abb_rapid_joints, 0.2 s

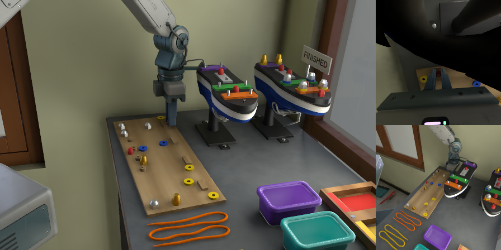R joints -8 56 -12 83 15 42 30, 657 5 784, 1 0 -100, -64 -77 0, 12. Torso joints 510. Base. Camera -107 -527 1229, 76 47 -44, 54 -84 3
MoveAbsJ [-8.3,56.3,-12.2,82.8,15.0,42.1,30.0], vmax, fine, tool0;
g_MoveTo 12.3;
Set_torso [510.4];
Set_base [0.0,0.0,0.0];

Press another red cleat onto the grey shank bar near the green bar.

MoveAbsJ [-8.5,54.6,-12.4,83.4,14.7,43.1,30.0], vmax, fine, tool0;
g_MoveTo 0.0;
Set_base [0.2,0.0,0.0];
